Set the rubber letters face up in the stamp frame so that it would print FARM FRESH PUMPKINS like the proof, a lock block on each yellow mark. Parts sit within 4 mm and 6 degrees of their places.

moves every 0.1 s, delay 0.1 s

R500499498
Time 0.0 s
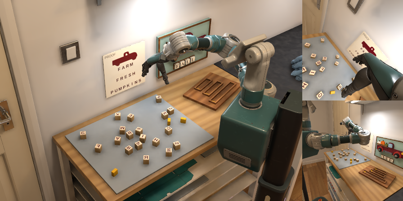C536 R506736610500600500416500555096t515488623i521606624m504606625r487607622l472604602e590716643

Rm500498500
Ri498500500m500481499r500489501l500498501
R501500499i496500500m500456485r500458494l502476507
Ri495500500m502445462r502437467l506446496
Rm502459456r503449447l507439468
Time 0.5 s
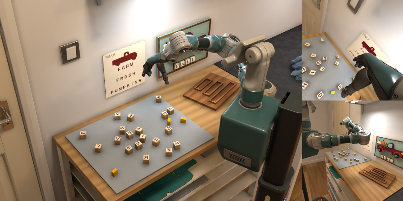C536 R506736610500600500416500555081t515488623i517606624m504562609r488563614l474577609e590716643

Ri498500500m502482469r502476456l505461455
Rr501496479l501489465
Rm500499493l500501483
Rr500500498
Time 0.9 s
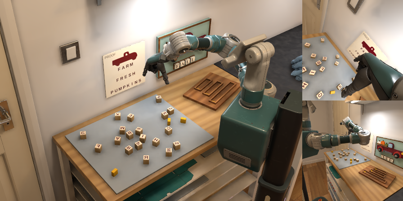C536 R506736610500600500416500555072t515488623i516605624m506544578r490539570l478539563e590716643

R500497498r500501496l501500497
R500490498e501491500
R500481498r500500498e501483500
R500476498r500500499e500480500
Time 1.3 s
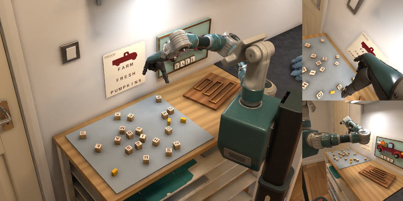C536 R506732610500600500416500555072t515488623i516605624m506543575r490540567l479539560e590712643

R501478498e500481500
R500479499e501481501
R500480499e502480501
R500485498e503482501
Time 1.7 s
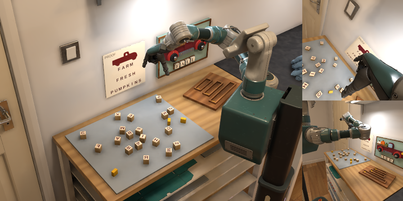C536 R506723610500600500416500555072t515488623i516605624m506543575r490540566l479539560e590703643

R501493498
hold
hold
hold
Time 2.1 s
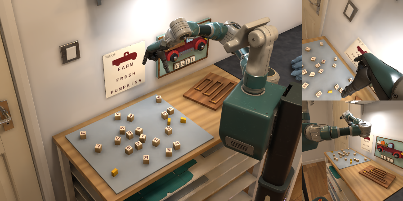C536 R506721610500600500416500555072t515488623i516605624m506543575r490540566l479539560e590701643

R500499498
B500501500
B500510497
B500525492
B501541486
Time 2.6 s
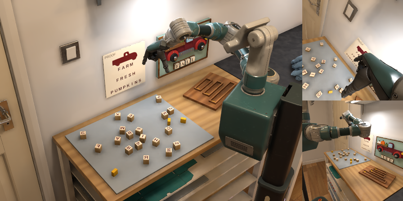C536 R505721608500600499417500556072t515488623i516605624m506543575r490540566l479539560e589701640

B501552483
B501557482
B501554483
B502545486
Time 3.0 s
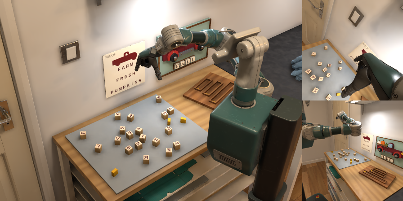C536 R496721592501600500420500560072t515488623i516605624m506543575r490540566l479539560e581701621

B501531490
B500515495
hold
hold
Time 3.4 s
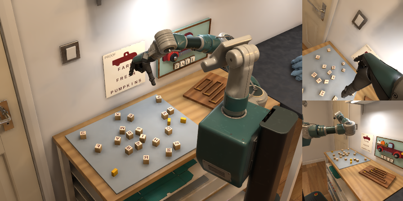C536 R492721587501600500421500561072t515488623i516605624m506543575r490540566l479539560e579701614

hold
hold
hold
hold
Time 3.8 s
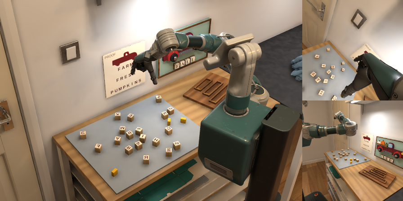C536 R493721588500600500421500561072t515488623i516605624m506543575r490540566l479539560e579701615

hold
hold
hold
R500502490493503501500t500501500i500499500
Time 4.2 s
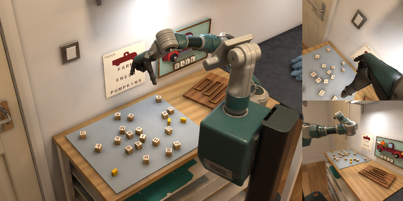C536 R493721588500600500421500561072t515488623i516605624m506543575r490540566l479539560e579701615

R499504479485507501500t500506502i500494502
R496504466475511502500t500512501i500489501
R492503455465515502500t500515501i500485501
R489499447458518500500i500488500
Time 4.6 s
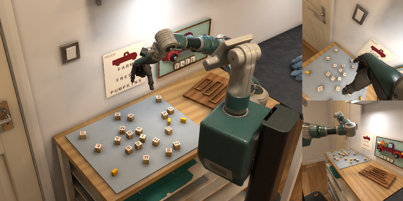C536 R491722574494594466431521569054t515499625i516593626m506543575r490540566l479539560e576705614

R486494444455520498500t500510500i500490500
R484487446454521496500t500512500i500488500
R483482449453521493500t500512500i500489500
R481477455453521490500t500507500i500494500m500500499l500500499
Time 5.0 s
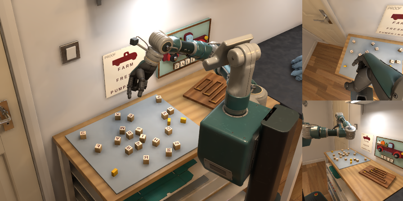C536 R483716550480554418453568556033t515513625i516579626m506543575r490540566l479539560e568712613

R480474461454521487500t500499500l500500499e485516494
R477472467455521485500t500502500i500499500l500501500e486514494
R476471473456520483500t500506499i500492499l500501500
R474471479456519481500t501519497i501480496m500500497r500500497l500500498
